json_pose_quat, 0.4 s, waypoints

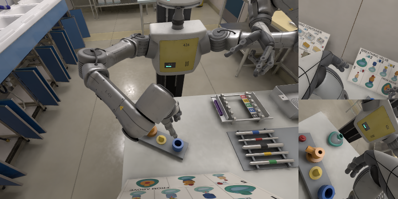R 616 -106 999, 22 30 -93, -97 16 -17, 61, tips 12 12 134, 26 89 136, 7 89 135, -11 44 72. L 485 144 1169, 33 -72 -61, -88 -46 7, 104, tips 9 10 133, 26 -112 135, 7 -113 135, -11 -44 71. Camera 924 -185 1490, -68 0 -73, 5 100 -6
{"right": {"position": [0.616, -0.106, 0.999], "rotation": [0.184, -0.648, 0.737, 0.044], "gripper": 0.061, "thumb": [0.012, 0.012, 0.134], "index": [0.026, 0.089, 0.136], "middle": [0.007, 0.089, 0.135], "ring": [-0.011, 0.044, 0.072]}, "left": {"position": [0.485, 0.144, 1.169], "rotation": [0.256, 0.776, -0.451, 0.360], "gripper": 0.104, "thumb": [0.009, 0.010, 0.133], "index": [0.026, -0.112, 0.135], "middle": [0.007, -0.113, 0.135], "ring": [-0.011, -0.044, 0.071]}}

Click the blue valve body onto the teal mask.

{"right": {"position": [0.633, -0.085, 0.942], "rotation": [0.166, -0.523, 0.829, 0.108], "thumb": [0.013, 0.012, 0.134], "index": [0.026, 0.090, 0.136]}, "left": {"position": [0.485, 0.143, 1.169]}}
